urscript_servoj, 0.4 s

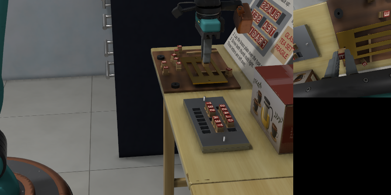R joints -19 8 102 0 70 9, 686 213 104, 0 0 -100, -17 98 0, 14. Camera 613 -1014 606, -7 88 -46, 100 7 -2
servoj([-0.3282, 0.1363, 1.7786, 0.0016, 1.2235, 0.1524])
rq_move(223)

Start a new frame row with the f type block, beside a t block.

servoj([-0.1312, 0.0838, 1.8435, 0.0011, 1.2108, -0.7978])
rq_move(255)
